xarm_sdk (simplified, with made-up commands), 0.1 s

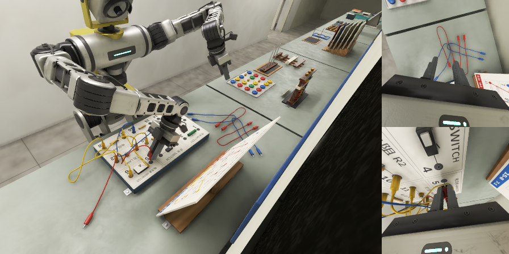R 393 -100 870, 0 -58 -82, 100 -1 0, 11. L 378 329 1060, 24 41 -88, 86 -50 0, 37. Base. Camera 779 -411 1470, -44 60 -67, 74 66 11
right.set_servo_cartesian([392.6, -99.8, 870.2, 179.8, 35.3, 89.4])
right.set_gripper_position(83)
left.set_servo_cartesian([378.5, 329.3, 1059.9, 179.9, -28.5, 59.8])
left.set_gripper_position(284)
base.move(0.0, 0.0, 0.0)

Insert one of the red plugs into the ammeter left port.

right.set_servo_cartesian([391.7, -101.1, 866.7, 179.8, 35.3, 89.4])
right.set_gripper_position(45)
left.set_servo_cartesian([378.5, 329.2, 1060.1, 179.9, -28.5, 59.8])
base.move(0.0, 0.1, 0.0)
